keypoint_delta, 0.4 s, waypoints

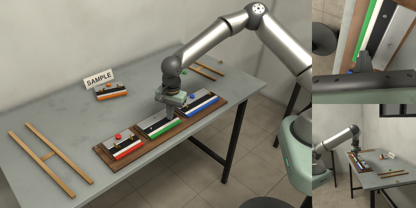R 56 706 841, 0 100 0, -90 0 43, 0. Camera 768, 0 61 79, 100 0 0

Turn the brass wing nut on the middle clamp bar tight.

R483500529500501500500501500
